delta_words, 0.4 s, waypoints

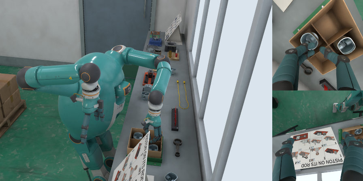R -136 646 843, 0 100 0, 29 0 96, 126, tips 0 -75 146, 12 74 147, -12 74 147. L 123 896 1100, -3 99 -10, -66 6 75, 12, tips 0 14 145, 12 -14 146, -12 -16 146. Base. Camera 982, 2 49 87, 100 -5 0

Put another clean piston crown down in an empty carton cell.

R right 0i500500500m500500500 L right 20 up 31 away 82 tipaway 1 ccw 14 tipleft 2 open 2t500501501i500499501m500500500
